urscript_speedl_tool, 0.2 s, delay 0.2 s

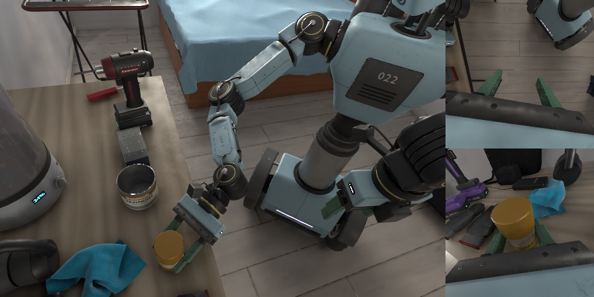R -63 545 176, -62 34 -71, -75 2 66, 54. L 271 393 215, -2 99 14, 99 0 10, 72. Camera 1276, 7 74 67, 100 -9 0

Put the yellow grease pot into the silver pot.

speedl(in_tool([0.033, 0.000, -0.012, 0.00, 0.00, 0.00]), a=5) # right
rq_move(154) # right
speedl(in_tool([0.000, 0.000, 0.000, 0.00, 0.00, 0.00]), a=5) # left
rq_move(88) # left
